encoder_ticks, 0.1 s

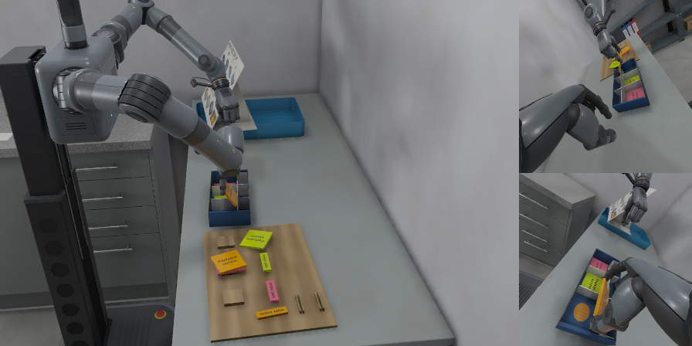R joints 89 69 -123 106 -28 27 100, 446 -112 126, -13 0 -99, 17 99 -2, 47, tips 16 4 123, 28 90 125, 6 45 63, -14 43 56. L joints 86 96 -106 126 126 -27 -51, 464 232 171, 4 -8 -100, -38 92 -9, 10, tips 17 -28 124, 25 -65 125, 6 -44 75, -13 -40 67. Torso joints 769. Base. Camera 454 -1511 909, 6 88 -47, 100 -9 -3
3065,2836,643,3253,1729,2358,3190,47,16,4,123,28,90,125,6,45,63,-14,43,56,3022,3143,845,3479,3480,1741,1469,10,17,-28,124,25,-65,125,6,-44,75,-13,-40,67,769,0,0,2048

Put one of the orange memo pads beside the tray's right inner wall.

3066,2860,640,3290,1698,2307,3177,32,19,17,123,27,77,125,6,45,63,-13,43,56,3022,3144,845,3480,3479,1741,1470,10,17,-28,124,25,-64,125,6,-44,76,-13,-41,67,769,0,0,2048
